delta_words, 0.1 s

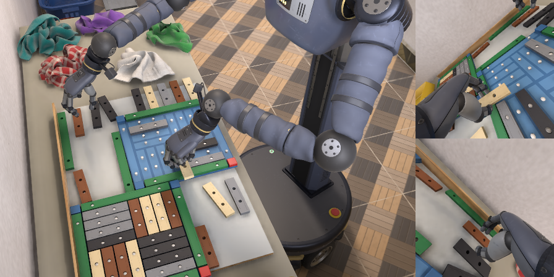R -387 1001 1045, -1 100 -1, -88 -1 -47, 35, tips 15 22 125, 23 72 126, 7 72 125, -10 40 66, -21 39 59. L -71 999 835, 5 100 2, 94 -5 33, 22, tips 15 -28 124, 24 -65 125, 6 -65 125, -10 -43 56, -22 -42 51. Base. Camera 1810, 0 74 68, 100 0 0

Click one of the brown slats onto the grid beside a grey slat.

R left 16 down 9 near 5 cw 6 open 1t500500500i500500500m500499501r500500500l500500500 L left 20 down 10 away 38 tipaway 0 close 14t502477493i498511497m500511496r500500500l500500500 B500500500
